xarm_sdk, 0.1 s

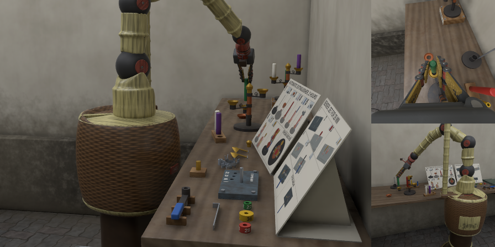R 251 672 221, -11 64 -76, 99 17 0, 20. Camera 945 -1457 499, -42 88 -22, 90 43 -1
arm.set_servo_cartesian([251.1, 671.8, 221.0, -179.8, -40.7, 99.5])
arm.set_gripper_position(131)

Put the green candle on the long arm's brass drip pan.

arm.set_servo_cartesian([252.3, 671.0, 205.0, -179.0, -40.5, 99.1])
arm.set_gripper_position(1)
